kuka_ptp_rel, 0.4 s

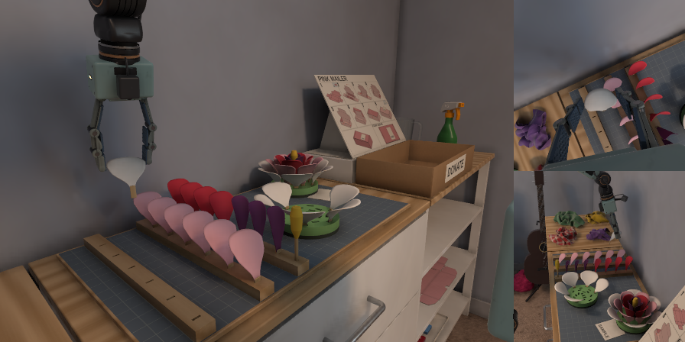R joints -21 48 -16 75 9 42 16, 699 105 988, 29 -5 -96, -17 -99 0, 72. Torso joints 415. Base. Camera 75 369 1108, 69 -68 -25, -71 -70 -3

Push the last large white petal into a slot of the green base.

PTP_REL {A1 2.35, A2 -7.07, A3 -4.74, A4 13.96, A5 0.66, A6 -5.88, A7 4.74}
GRIP(71.8)
